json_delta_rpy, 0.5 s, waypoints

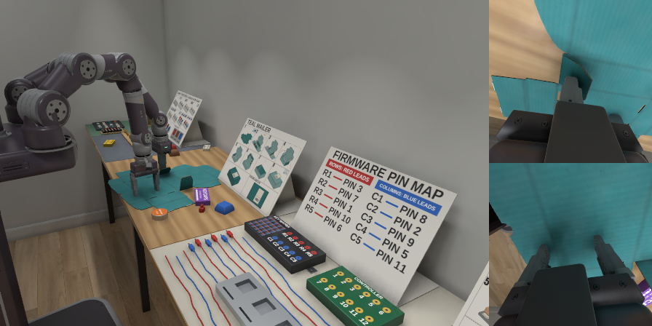R 388 -53 815, 0 0 -100, 100 0 0, 79. L 528 83 843, 0 1 -100, 0 -100 -1, 0. Base. Camera -109 -1305 1396, 59 73 -34, 78 -62 1

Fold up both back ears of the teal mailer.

{"right": {"position": {"x": 0.0, "y": 0.1, "z": -6.0}, "rotation": {"roll": -0.1, "pitch": 0.2, "yaw": -0.4}}, "left": {"position": {"x": -0.3, "y": -10.0, "z": -26.0}, "rotation": {"roll": -0.4, "pitch": 0.0, "yaw": 0.0}}, "base": {"forward": 0.1, "left": 0.2, "turn_left": 0.0}}
